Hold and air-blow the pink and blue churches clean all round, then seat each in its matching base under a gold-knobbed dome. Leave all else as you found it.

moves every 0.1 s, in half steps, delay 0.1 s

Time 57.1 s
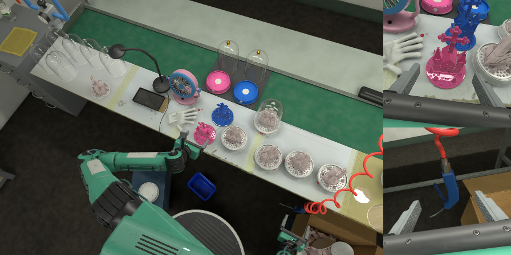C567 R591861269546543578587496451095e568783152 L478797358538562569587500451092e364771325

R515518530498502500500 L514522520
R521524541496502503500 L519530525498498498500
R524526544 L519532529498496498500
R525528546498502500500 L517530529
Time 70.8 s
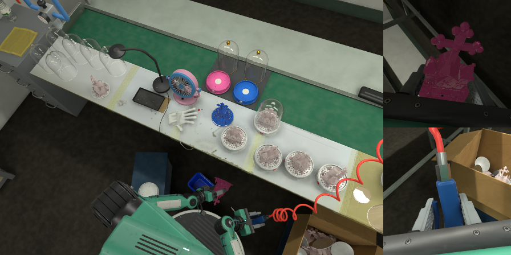C567 R547852271581556514523491403043e528805176 L504889314578551537437566541070e390802281

R480490500495514495500 L514496501564536531500
R478488500497514494500 L513498502567536533500
R474486501499514494500 L512498500565534533500
R474484501501512492500e461502521 L511494502565534533500
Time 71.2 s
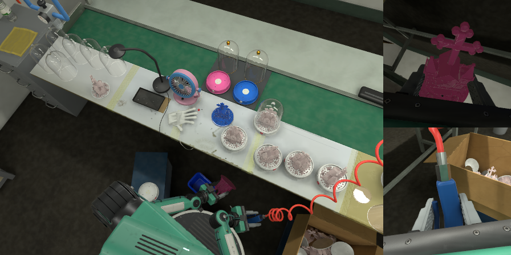C567 R543850271584554503513486402043e522806182 L507889315577550541444520580070e395803273

R474484501503510491500e450500513 L508492501563536535500
R476484500505508493500e450498507 L504492501564538537500
R476484500507506493500e458498503 L502490502562538538500
R478482500509504492500e465498500 L499488504560538538500
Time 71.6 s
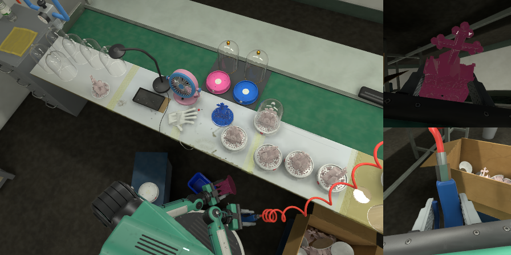C567 R537847272587549497504487401043e512806185 L509888316575549544471465589070e400804264

R478484500511502492500e471496495 L495486505558540538500
R480482502513500492500e483498495 L489482506556542539500
R482482501511498494500e493498493 L485482507554542539500
R484482501511498496500 L483482505552540542500
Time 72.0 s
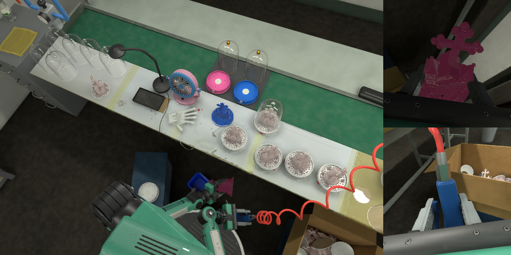C567 R532844272590544499502494400043e506806184 L508886318574552543513426566070e400803258

R484480503511498496500 L479478506552538542500
R487478504509494496500 L474478505550538542500
R489478504509492496500 L472476505548538542500
R491478504510490498500 L466476504548538542500e478490478
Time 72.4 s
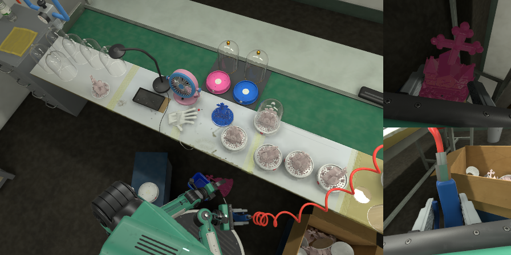C567 R529839273591541505505502400043e505806183 L503882319569558543553419524070e398802253

R493476507510488500500 L462474501548538542500e473488483
R497478509508484501500 L457474498546540541500e460484491
R499480508508480501500 L455472496545540539500e451482501
R502480510507478503500 L452472494544542539500e443482508
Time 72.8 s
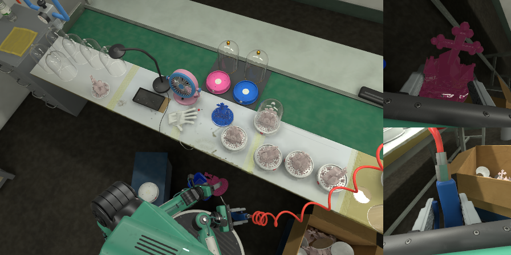C567 R528835275590540517515508401043e509805179 L494876320562563546577441477070e391799249

R504480513505478505500 L452472490543542537500
R505482515505476505500 L453472488540542533500
R507484517505474505500 L453472486539544534500
R507486519501474508500 L454474484536542530500
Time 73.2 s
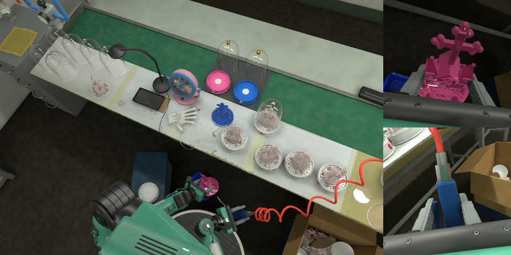C567 R528831278584542534531513406043e516805173 L483871318559565548575478438070e378794252

R507488519499476508500 L458474481533540527500
R505490517499478508500 L462476480529536525500
R503490516497480509510 L469476485524530522500
R502492514495484509509 L475478486518522519500
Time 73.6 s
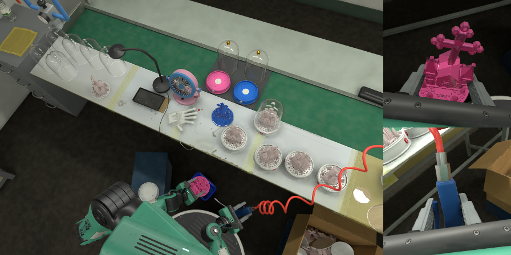C567 R530829282574547549548515413043e525804170 L473865315559566547553512416070e364787259

R502494510497490509500 L480480489513516514500e470480536
R501496504499494506500 L489488494507508507500e481488528
L496496499e494496511
Le500500502
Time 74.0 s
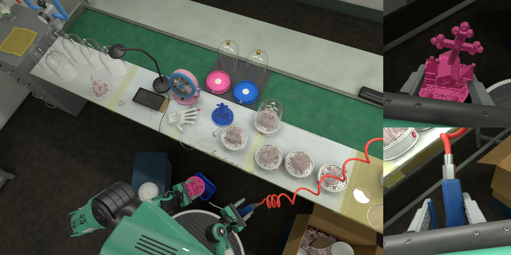C567 R530828284566552554554517418053e529804169 L469861313557568546540526412070e357783266

hold
hold
hold
hold
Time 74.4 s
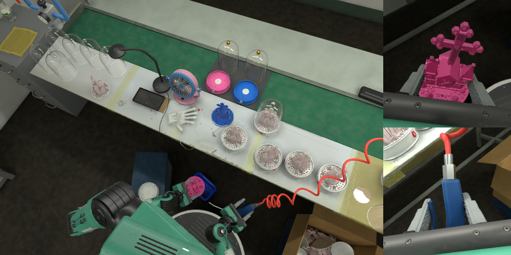C567 R530828284566552554554517418053e529804169 L469861313557568546540526412070e357783266

hold
L503478504495502495500
L505458507490502490500
L506444513485502486500
L507436515483500483500
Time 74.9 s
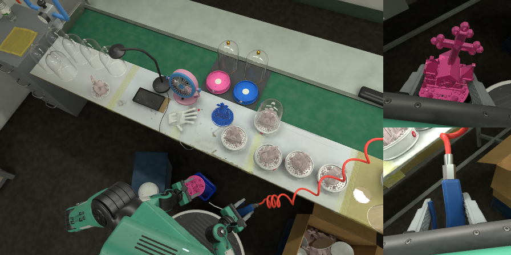C567 R530828284566552554554517418053e529804169 L469857314560567543541521411070e354781271

L509428519481498483500e471464564
L512420522479498483500e474462570
L513414526479498483500
L515412530479496483500
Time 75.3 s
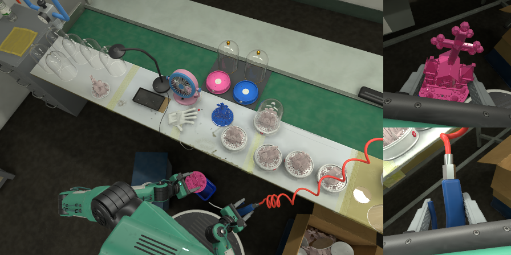C567 R530828284566552554554517418053e529803169 L471842318568565533543502410070e348773286

R500498498 L518408535477494486500
L520404541476494488500e493450587
L521404547478492490500e500452579
L521404551480488491500
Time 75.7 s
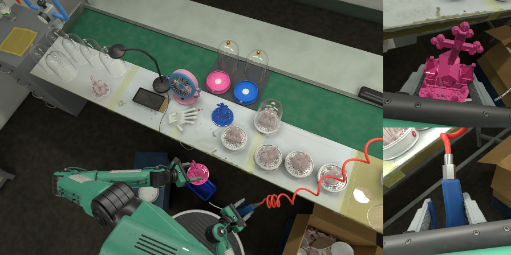C567 R530828284566552554554517418053e529803169 L475822326574562524545480413070e345762305

L525404559481484493500
L526406568483482495500
L524410575485480497500e520474557
L522414579487478496500e523484549
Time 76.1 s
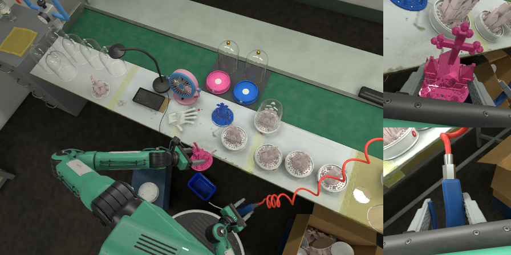C567 R530828284566552554554517418053e529803169 L480801340575562523553465422070e347753322

L521418586487474498500e528494546
L518424590490472500500e536504542
L516428593492472501500e542514539
L516436593492470501500
